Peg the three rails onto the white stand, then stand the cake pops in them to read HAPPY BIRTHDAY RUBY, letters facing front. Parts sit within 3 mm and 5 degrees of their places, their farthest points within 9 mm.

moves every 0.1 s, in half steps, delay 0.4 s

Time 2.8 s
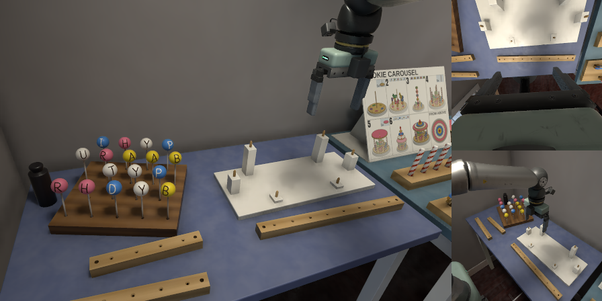C532 R563564399500600500593500537110e580494311

hold
B500505500
B500518500
B501533500
B501545501
B500549501
B500544501
B501532500
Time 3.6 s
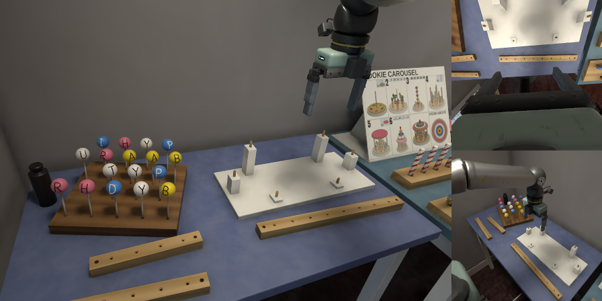C532 R559564397500600500593500537110e577494310

B501516500
hold
hold
hold
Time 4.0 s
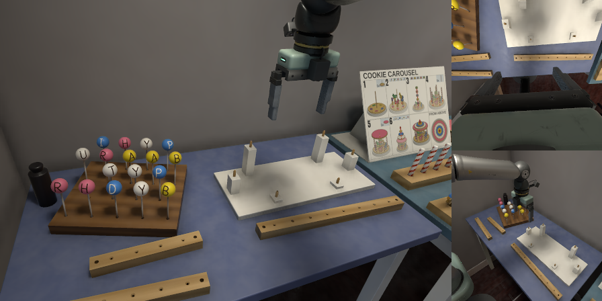C532 R540564390500600500593500537110e559494302

hold
hold
hold
R517516500500492500460
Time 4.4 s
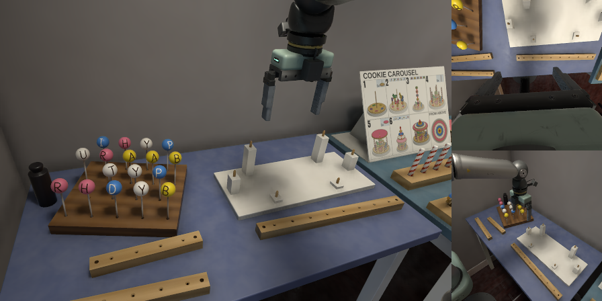C532 R538564389500600500593500537110e555494301

R534534500500482500460
R544544502500474500460
R545548500500468500475
R543548500500466500500
R540546501500464500500
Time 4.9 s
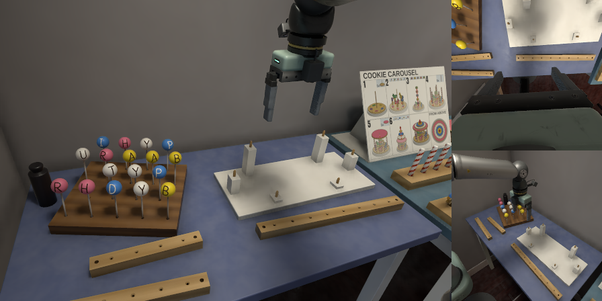C532 R539566389500600500592500540089e555494301

R538544502500464500500
R534540500500464500500
R532538500500464500500
R532538500500464500500
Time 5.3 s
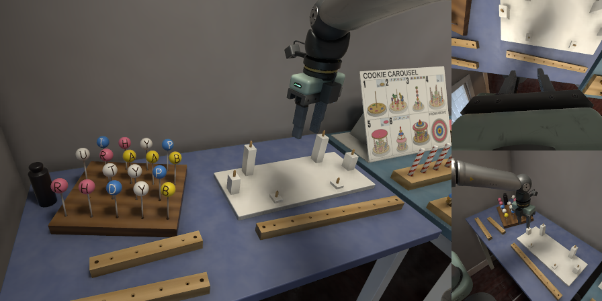C532 R549576389500600500580500559045e557494302

R532538500500464500500
R532538502501464498500
R532538502501464498500
R530538501500464500500
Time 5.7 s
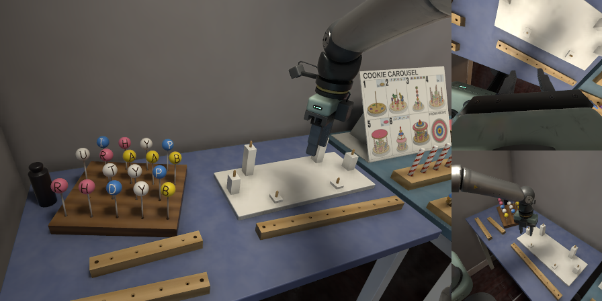C532 R557585390500600500561500579045e559495305

R530538501502464501500
R530540501500464500500
R530542501500464500500
R532546502500464500500
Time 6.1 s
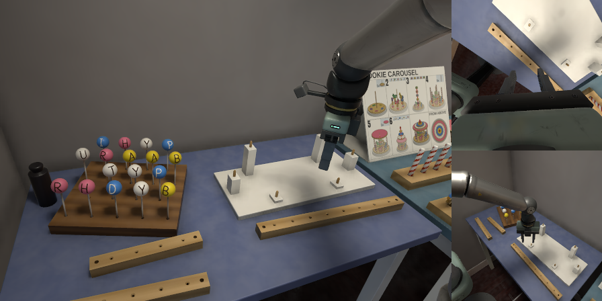C532 R564594390500600500536500593045e561496308

R532548500500464500500
R532552502500464500500
R529560503500464500500
R525568501500466500500
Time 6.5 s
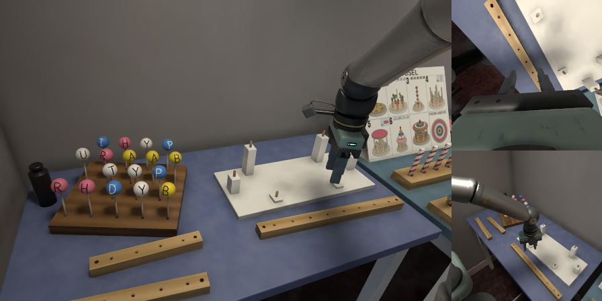C532 R570603390500600500509500600045e564498313

R514564501500476500500
R506552500502488501500
R503530499
hold
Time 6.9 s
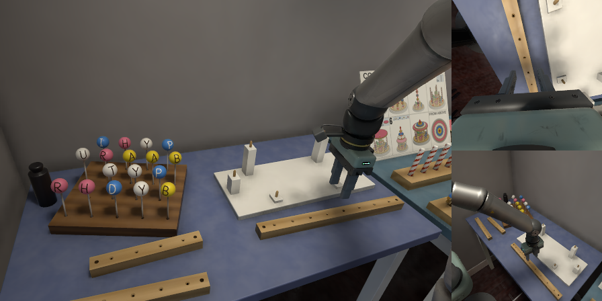C532 R577615390500600499482501598045e568501319

hold
hold
R500522500
R500544500
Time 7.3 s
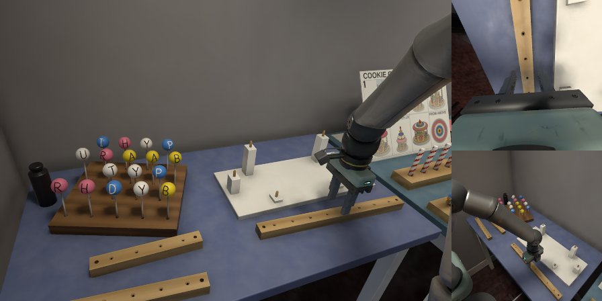C532 R580626390500600500470500595045e571505325

R501550503
R500542500
R500524500
R500508500
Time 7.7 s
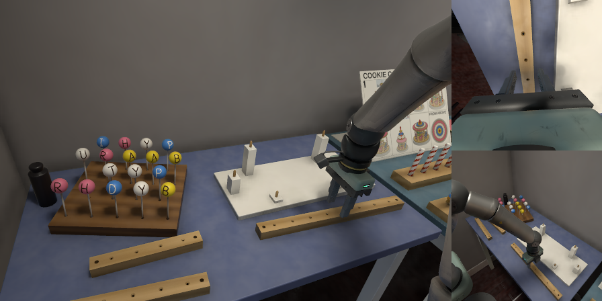C532 R580629390500600500470500595045e571506326

hold
R500500500500498500460
R500500500500498500460
R500500500500500500460
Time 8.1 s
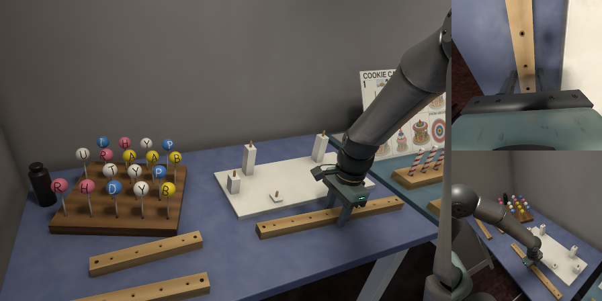C532 R580637390500600500470500595045e572510331

R500498500500500500490
R500498500500500500490
R500498500500500500490
hold
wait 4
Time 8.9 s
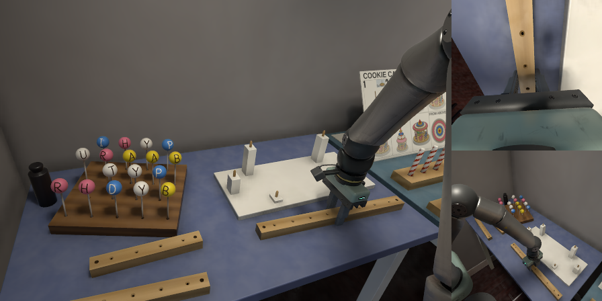C532 R580637390500600500469500595032e572510331

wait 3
R499478502
R498454506
R493430517
R487414534500498500500
R480412552
R475420563500498500500
R467432573500496500500
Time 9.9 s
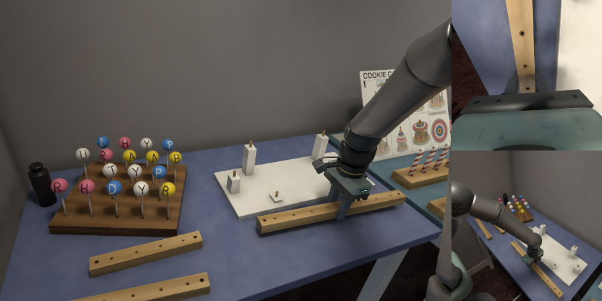C532 R579630391500600500469500595032e572508329

R459444578500496500500
R455460583500496500500
R454478585
R460504575500498500500
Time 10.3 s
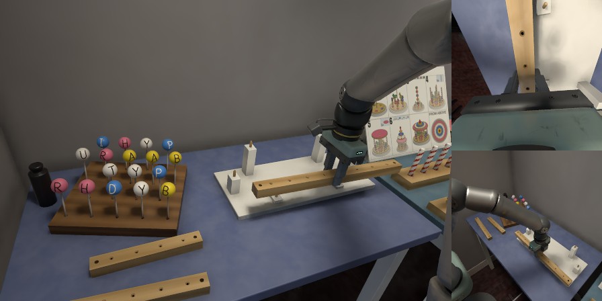C532 R575612403500600500468500595032e570505326

R468526560
R482538536
R492538516
R499522504
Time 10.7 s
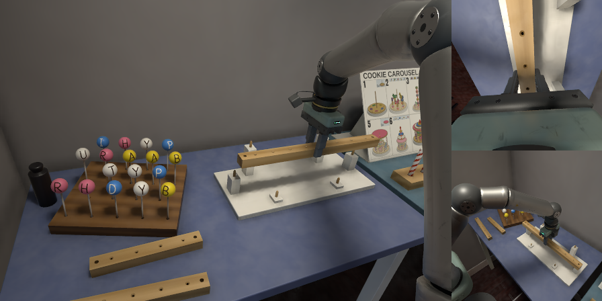C532 R565604422500600499465500594032e566512335

R500508500
R501502498500498500500
R500500500
hold
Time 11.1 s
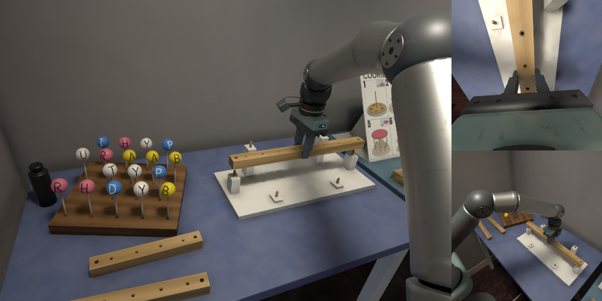C532 R561612428500600499465500594032e564521344

hold
R501506498
R499514497
R499520497
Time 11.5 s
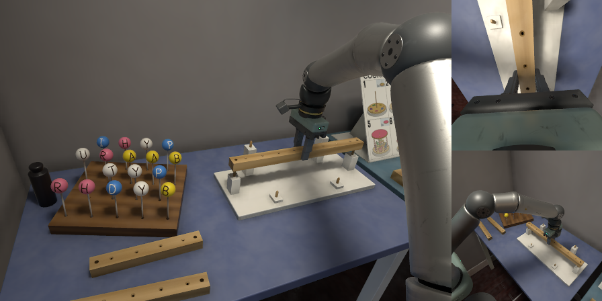C532 R561613428500600499464500593032e565521344

R501520498e492504503
R501524498
R501530498500500500500
R501524498
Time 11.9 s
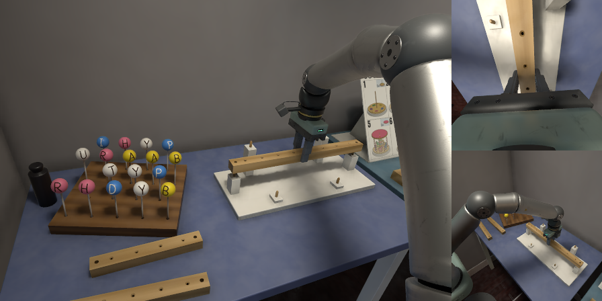C532 R561615428500600499464500593032e565521345

hold
hold
R501504498500500500513
R501496498
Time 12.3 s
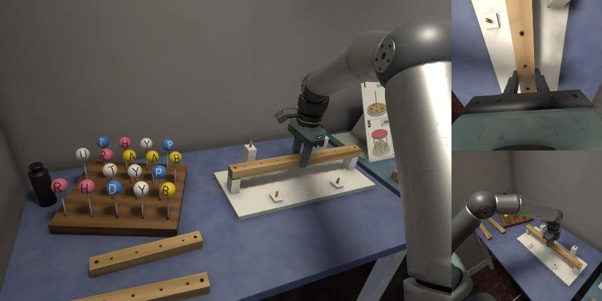C532 R561620428500600500464500593032e564522346

R501474498
R499450497
R494438493
R485440483
R463446462
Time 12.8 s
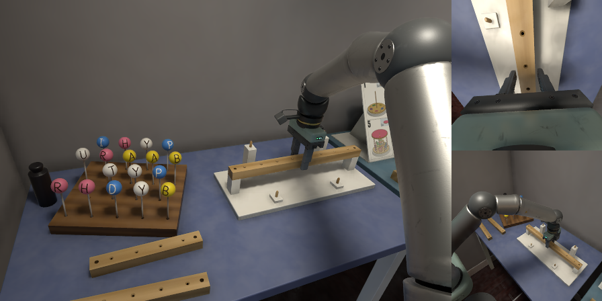C532 R561620428500600500464500593045e564523346

R445456442
R433468429500502500500
R429478423
R427486422498502499500
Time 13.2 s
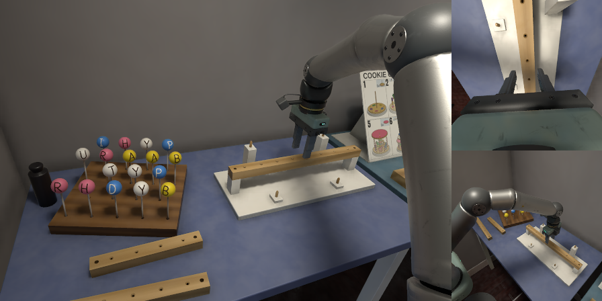C532 R560608426500600500464500593045e563517341

R427492422
R427498422500502500500
R425502422
R425504423498502499500
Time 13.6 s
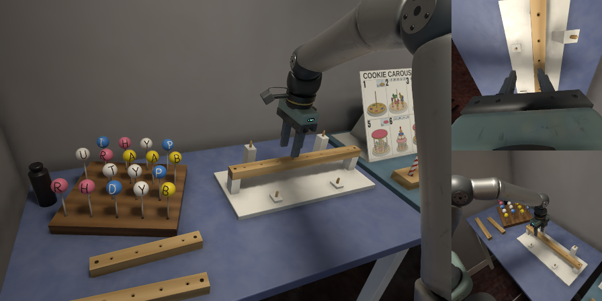C532 R546600411500600501465499594045e558507328

R426508424
R427510422499502502500
R425510422499502502500
R425512423500502500500
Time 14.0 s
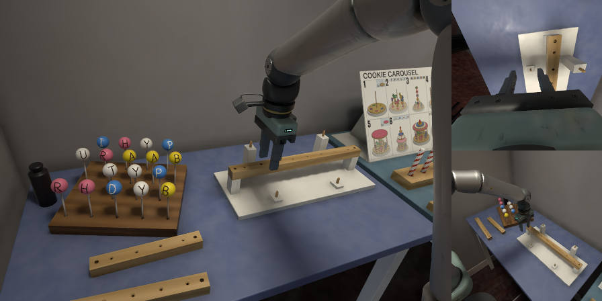C532 R529599394500600501466499594045e553500316

R426516426500502500500
R424516425500502500500
R424516425498502499500
R426518426497502501500
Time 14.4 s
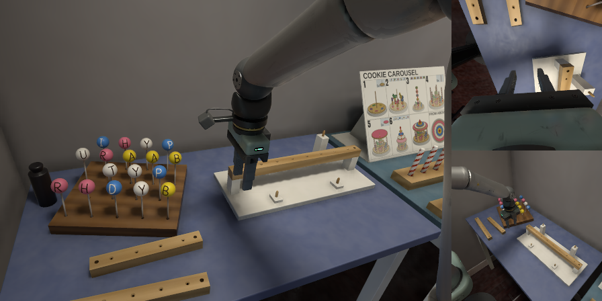C532 R513601377500600500468500595045e549496308

R426520426499502502500
R426520426500502500500
R426522426500502500500
R427528429
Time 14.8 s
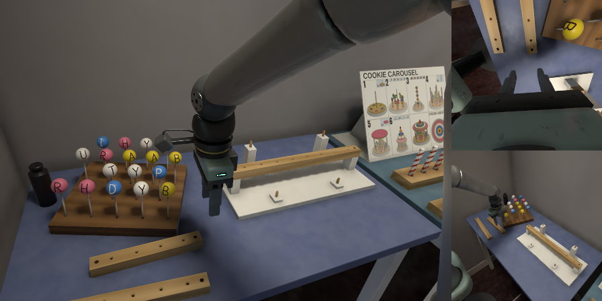C532 R496605360500600500470500595045e545496303

R428536431500502500500
R437548441
R453556454
R474556473
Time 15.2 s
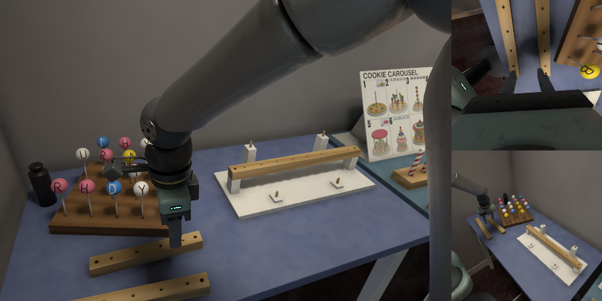C532 R480609344500600500471500596045e538496301

R491548490
R498528499
hold
hold
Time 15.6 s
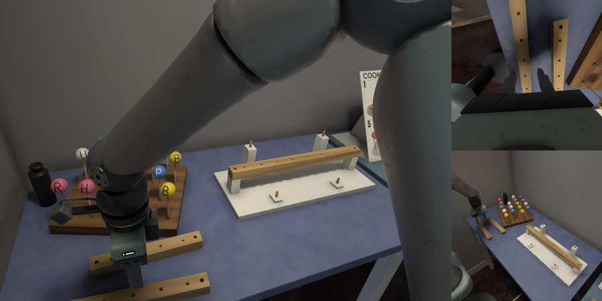C532 R466619331501600500472500596045e528501303

hold
R500522500
R500544500
R500550500
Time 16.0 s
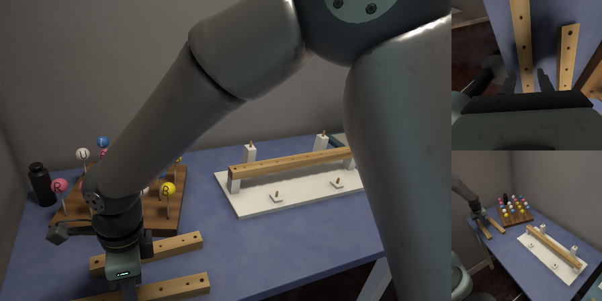C532 R465626329500600500472500596045e524503305

R502542501
R500524500
R500508500
hold
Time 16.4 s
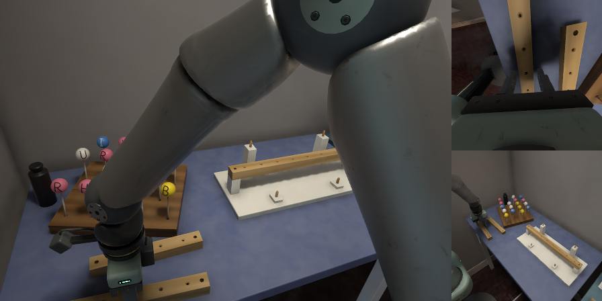C532 R465632329500600500472500596045e521505307

R500498500500500500460
R500500500500500500460
R500500500500500500465
hold
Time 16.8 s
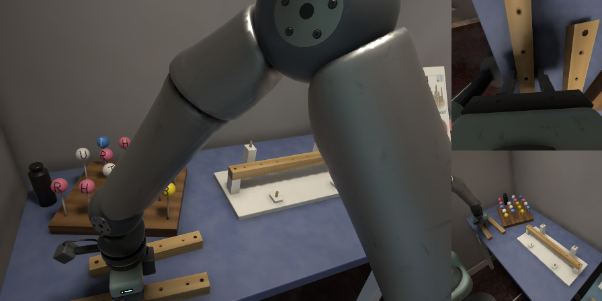C532 R465637329500600500472500596045e518508309

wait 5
R500502500
hold
hold
R502480501
R505456504
R518436520
R532428538
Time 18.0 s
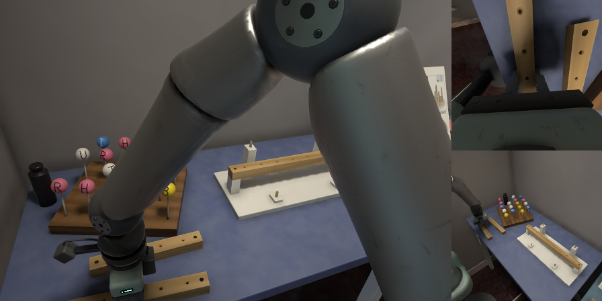C532 R465637329500600500472500596031e518508309

R547432557
R557442567
R563450576500498500500
R565456577
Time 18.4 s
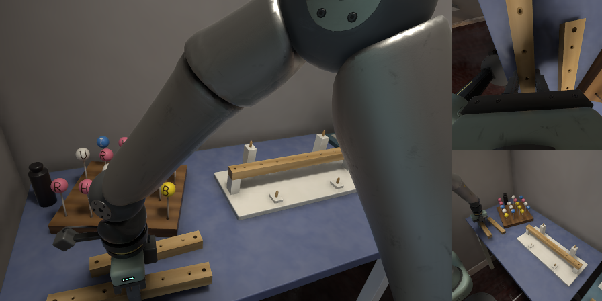C532 R467628331500600500472500596031e524504307

R564460578500498500500
R565462581
R567466582500498500500
R567468582
